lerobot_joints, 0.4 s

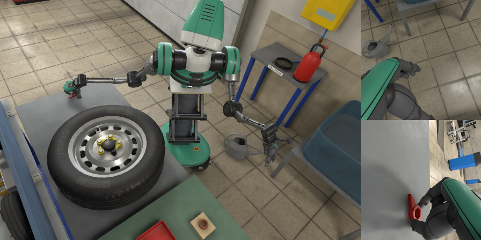R joints -14 29 79 79 -5 -71 9, -25 -813 15, -44 -2 -90, 2 -100 1, 11, tips 15 27 124, 15 63 125, 7 44 63, -10 42 56, -22 41 51. L joints 52 -1 15 78 -31 -108 115, 618 372 132, 55 -10 -83, 55 -70 45, 96, tips 15 12 123, 21 -106 124, 4 -106 125, -13 -107 122, -28 -104 102. Torso joints 240. Base. Camera 1251 -294 1185, -66 14 -74, 8 99 11
{"right_j1.pos": -14.0, "right_j2.pos": 29.3, "right_j3.pos": 79.1, "right_j4.pos": 78.6, "right_j5.pos": -5.2, "right_j6.pos": -70.6, "right_j7.pos": 8.7, "right_grip.pos": 12, "right_thumb_x.pos": 15.2, "right_thumb_y.pos": 27.2, "right_thumb_z.pos": 123.8, "right_index_x.pos": 15.4, "right_index_y.pos": 62.6, "right_index_z.pos": 125.4, "right_middle_x.pos": 6.6, "right_middle_y.pos": 44.2, "right_middle_z.pos": 62.6, "right_ring_x.pos": -10.4, "right_ring_y.pos": 42.2, "right_ring_z.pos": 55.9, "right_little_x.pos": -21.8, "right_little_y.pos": 41.5, "right_little_z.pos": 50.9, "left_j1.pos": 52.4, "left_j2.pos": -0.5, "left_j3.pos": 15.2, "left_j4.pos": 77.8, "left_j5.pos": -30.8, "left_j6.pos": -107.7, "left_j7.pos": 115.4, "left_grip.pos": 100, "left_thumb_x.pos": 15.1, "left_thumb_y.pos": 12.0, "left_thumb_z.pos": 123.1, "left_index_x.pos": 21.1, "left_index_y.pos": -105.7, "left_index_z.pos": 124.2, "left_middle_x.pos": 4.0, "left_middle_y.pos": -106.2, "left_middle_z.pos": 125.3, "left_ring_x.pos": -12.5, "left_ring_y.pos": -106.9, "left_ring_z.pos": 121.5, "left_little_x.pos": -28.1, "left_little_y.pos": -104.4, "left_little_z.pos": 102.2, "t1.pos": 240.2, "forward.pos": 0.0, "left.pos": 0.0, "turn_left.pos": 0.0}

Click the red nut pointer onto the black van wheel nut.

{"right_j1.pos": -7.9, "right_j2.pos": 33.6, "right_j3.pos": 76.1, "right_j4.pos": 72.6, "right_j5.pos": -16.5, "right_j6.pos": -80.7, "right_j7.pos": 23.4, "right_grip.pos": 0, "right_thumb_x.pos": 18.8, "right_thumb_y.pos": 57.5, "right_thumb_z.pos": 112.0, "right_index_x.pos": 21.2, "right_index_y.pos": 31.5, "right_index_z.pos": 110.4, "right_middle_x.pos": 6.5, "right_middle_y.pos": 44.3, "right_middle_z.pos": 63.1, "right_ring_x.pos": -10.6, "right_ring_y.pos": 42.5, "right_ring_z.pos": 55.5, "right_little_x.pos": -21.3, "right_little_y.pos": 41.4, "right_little_z.pos": 50.9, "left_j1.pos": 52.4, "left_j2.pos": -0.6, "left_j3.pos": 15.1, "left_j4.pos": 77.8, "left_j5.pos": -30.8, "left_j6.pos": -107.7, "left_j7.pos": 115.4, "left_grip.pos": 100, "left_thumb_x.pos": 15.0, "left_thumb_y.pos": 12.0, "left_thumb_z.pos": 123.1, "left_index_x.pos": 21.1, "left_index_y.pos": -105.6, "left_index_z.pos": 124.2, "left_middle_x.pos": 4.0, "left_middle_y.pos": -106.2, "left_middle_z.pos": 125.3, "left_ring_x.pos": -12.6, "left_ring_y.pos": -106.9, "left_ring_z.pos": 121.5, "left_little_x.pos": -28.1, "left_little_y.pos": -104.4, "left_little_z.pos": 102.2, "t1.pos": 240.1, "forward.pos": -0.1, "left.pos": 0.0, "turn_left.pos": 0.0}
